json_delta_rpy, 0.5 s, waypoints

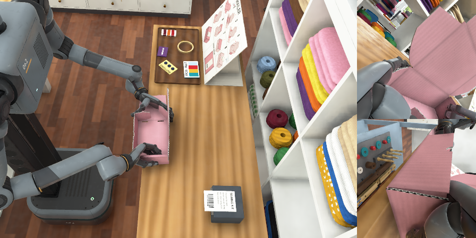R 513 -154 854, 83 -3 -55, 4 100 0, 5, tips 17 34 123, 24 55 122, 6 56 123, -13 57 121. L 489 37 868, -4 -100 -6, -100 4 -2, 96, tips 17 37 106, 32 -130 106, 6 -131 107, -20 -130 104. Base. Camera 552 -705 1991, 4 55 -83, 100 1 5

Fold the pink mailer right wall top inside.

{"right": {"position": {"x": -0.1, "y": 2.2, "z": -5.8}, "rotation": {"roll": 0.4, "pitch": -0.3, "yaw": 0.3}, "grip": 0.00, "thumb": {"thumb_x": 2.2, "thumb_y": 10.8, "thumb_z": -3.0}, "index": {"index_x": 0.1, "index_y": 1.5, "index_z": 0.9}, "middle": {"middle_x": 0.0, "middle_y": -0.6, "middle_z": -0.1}, "ring": {"ring_x": 0.0, "ring_y": -1.0, "ring_z": 0.0}}, "left": {"position": {"x": 4.7, "y": -4.3, "z": -7.5}, "rotation": {"roll": -1.6, "pitch": 0.2, "yaw": 2.5}, "thumb": {"thumb_x": -0.8, "thumb_y": -0.5, "thumb_z": 0.4}, "index": {"index_x": -0.2, "index_y": 0.6, "index_z": 0.5}, "middle": {"middle_x": 0.0, "middle_y": -0.2, "middle_z": 0.9}, "ring": {"ring_x": 0.0, "ring_y": -2.0, "ring_z": -1.0}}}
